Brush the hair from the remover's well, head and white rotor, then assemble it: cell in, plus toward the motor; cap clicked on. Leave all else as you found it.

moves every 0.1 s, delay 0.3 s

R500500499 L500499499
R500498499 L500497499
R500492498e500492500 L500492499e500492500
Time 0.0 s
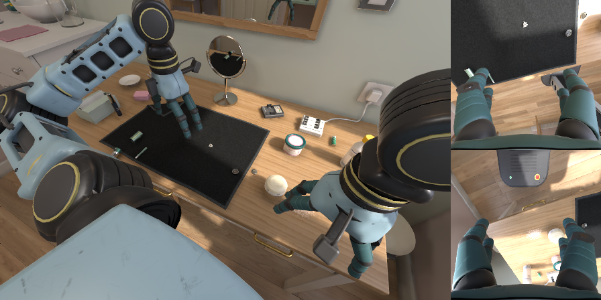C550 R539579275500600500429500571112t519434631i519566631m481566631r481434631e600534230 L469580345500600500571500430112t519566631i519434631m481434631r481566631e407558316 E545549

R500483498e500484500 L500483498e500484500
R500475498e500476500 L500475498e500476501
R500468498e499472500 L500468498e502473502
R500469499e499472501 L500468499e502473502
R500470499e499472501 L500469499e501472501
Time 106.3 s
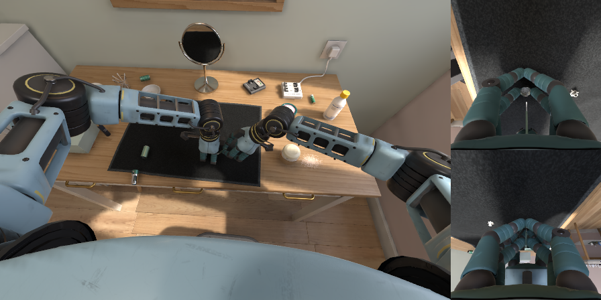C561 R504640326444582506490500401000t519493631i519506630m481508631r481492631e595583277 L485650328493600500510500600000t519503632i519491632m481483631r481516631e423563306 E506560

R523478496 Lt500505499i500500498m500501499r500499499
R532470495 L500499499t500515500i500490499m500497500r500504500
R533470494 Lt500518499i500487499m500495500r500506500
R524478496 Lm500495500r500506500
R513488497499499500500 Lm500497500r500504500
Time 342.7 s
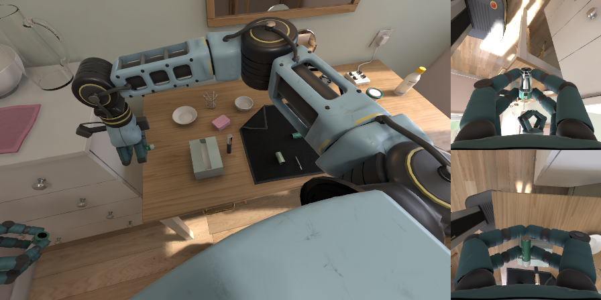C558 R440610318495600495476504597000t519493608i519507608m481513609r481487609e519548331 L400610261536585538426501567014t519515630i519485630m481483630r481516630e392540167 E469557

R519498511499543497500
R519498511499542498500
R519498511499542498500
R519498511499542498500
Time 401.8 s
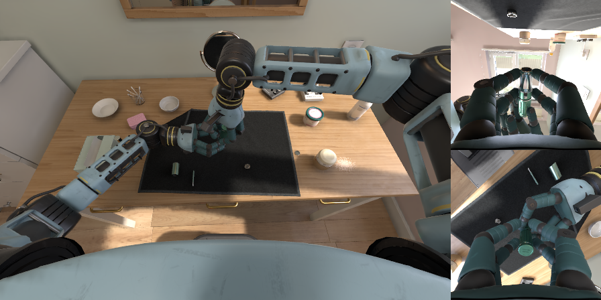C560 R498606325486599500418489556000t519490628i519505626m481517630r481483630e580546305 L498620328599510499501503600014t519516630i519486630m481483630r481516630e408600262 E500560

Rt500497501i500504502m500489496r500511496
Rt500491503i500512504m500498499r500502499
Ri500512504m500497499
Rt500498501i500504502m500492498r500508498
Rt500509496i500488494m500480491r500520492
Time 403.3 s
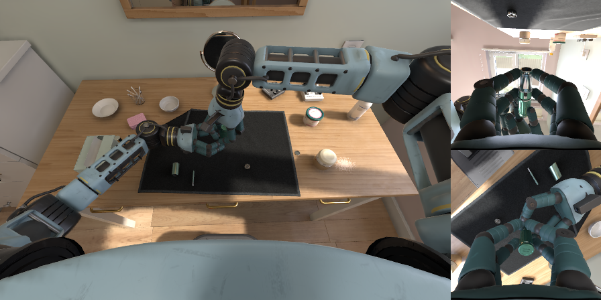C560 R498606325486599500418488556010t519484629i519511628m481518631r481482630e580546305 L498620328599510499501503600014t519516630i519486630m481483630r481516630e408600262 E500560

Rt500506498i500491495m500475488r500525488
Rt500499501i500500501m500484494r500516494
Rt500493503i500509504m500493498r500506498
Rt500491503i500513505m500498500r500502500
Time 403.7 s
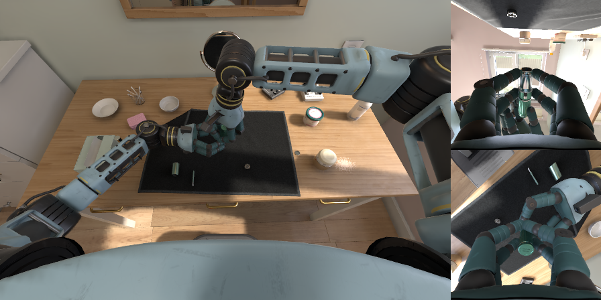C560 R498606325486599500418489556000t519491627i519502624m481516630r481484630e580546305 L498620328599510499501503600014t519516630i519486630m481483630r481516630e408600262 E500560

Rt500496501i500506502m500492497r500507497
Rt500507497i500490495m500480491r500519492
Rt500517492i500477487m500470484r500529485
hold
Rt500506497i500491495m500475487r500525488
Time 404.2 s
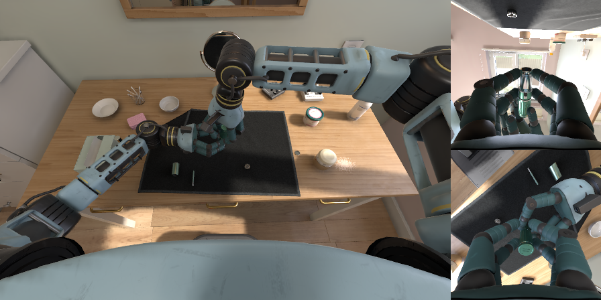C560 R498606325486599500418489556010t519484629i519511628m481517631r481483630e580546305 L498620328599510499501503600014t519516630i519486630m481483630r481516630e408600262 E500560

Rt500499501i500500501m500484494r500516494
Rt500493503i500510504m500494498r500506498
Rt500490503i500513505m500498499r500502499
Rt500496502i500507503m500492498r500507498
Rt500508497i500490495m500480492r500519492
Rt500517492i500477487m500470484r500529485
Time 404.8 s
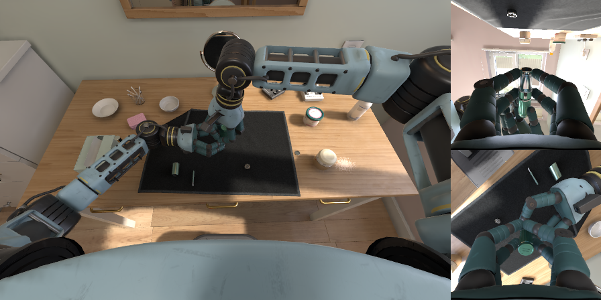C560 R498606325486599500418489556003t519487628i519507626m481517630r481483630e580546305 L498620328599510499501503600014t519516630i519486630m481483630r481516630e408600262 E500560

Rr500529485
Rt500506497i500491495m500475487r500525488
Rt500499501i500500501m500484494r500516494
Rt500492503i500509504m500494498r500506498
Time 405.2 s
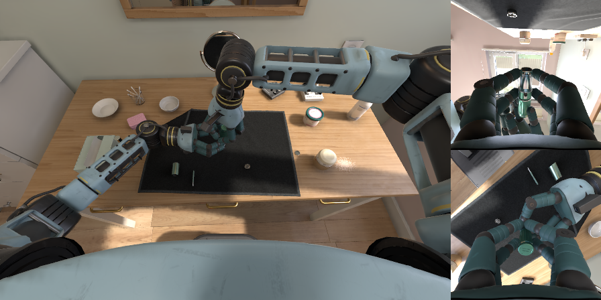C560 R498606325486599500418488556000t519491627i519503625m481516630r481483630e580546305 L498620328599510499501503600014t519516630i519486630m481483630r481515630e408600262 E500560

Rt500490503i500513505m500498499r500502499
Rt500496502i500507503m500493498r500507498
Rt500508497i500490495m500480491r500519492
Rt500517492i500477487m500470484r500529485
Rt500514493
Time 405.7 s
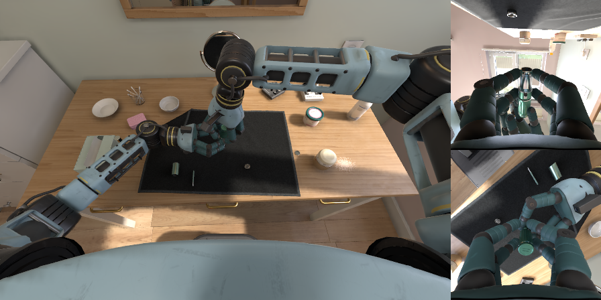C560 R498606325486599500418488556011t519483629i519511628m481517631r481482630e580546305 L498620328599510499501503600014t519516630i519486630m481483630r481515630e408600262 E500560

Rt500506498i500491495m500475488r500525488
Rt500499501i500500501m500484494r500516494
Rt500493503i500510504m500494498r500506498
Rt500490503i500513505m500498499r500502500
Rt500496502i500506503m500493498r500507498
Rt500508497i500490495m500480492r500519492
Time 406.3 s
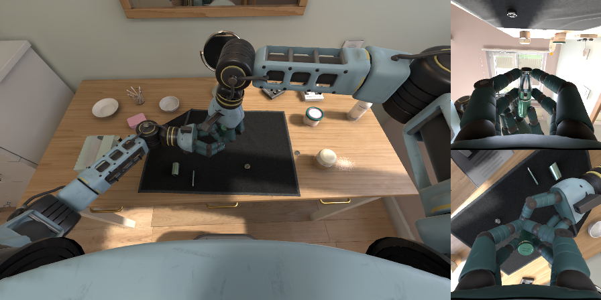C560 R498606325486599500418488556000t519490627i519503625m481516630r481483630e580546305 L498620328599510499501503600014t519516630i519486630m481483630r481515630e408600262 E500560

Rt500517492i500477487m500470484r500529485
Rt500514493
Rt500506497i500491495m500475487r500525488
Rt500499500i500500501m500484493r500516493
